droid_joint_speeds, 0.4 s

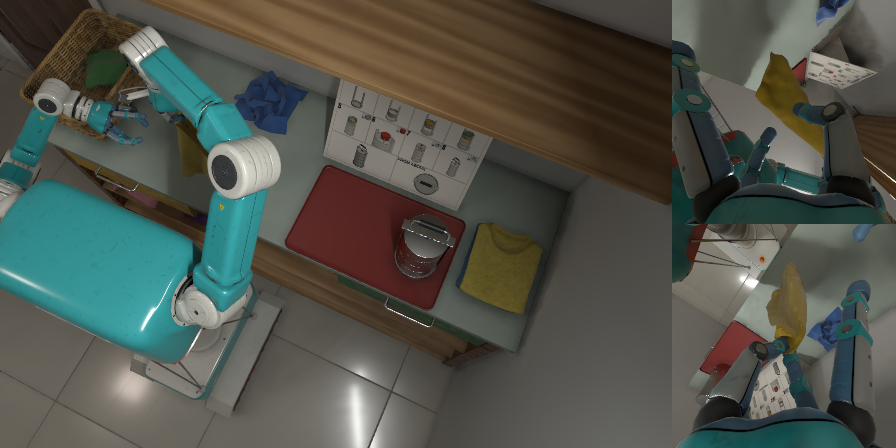R joints 144 39 -99 86 142 -89 73, 367 -28 379, 1 -1 -100, 100 -9 1, 0, tips 0 -2 123, 82 0 119, 0 4 127, -76 0 122. L joints 22 40 2 132 -88 81 68, 369 162 183, 19 -86 -47, 98 22 -1, 30, tips 0 22 123, 96 0 108, 0 -22 123, -90 0 114. Torso joints 380. Base. Camera -44 -583 1330, 31 14 -94, 40 -92 0

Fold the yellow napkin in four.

[0.04, 0.04, -0.08, 0.03, 0.03, 0.04, 0.32, 1.00, 0.000, 0.000, 0.000, 0.000, 0.000, 0.000, 0.000, 0.000, 0.000, 0.000, 0.000, 0.000, 0.00, -0.02, -0.06, 0.08, -0.10, -0.04, 0.10, 0.76, 0.000, 0.000, 0.000, 0.000, 0.000, 0.000, 0.000, 0.000, 0.000, 0.000, 0.000, 0.000, 0.000, 0.000, 0.000, 0.000]
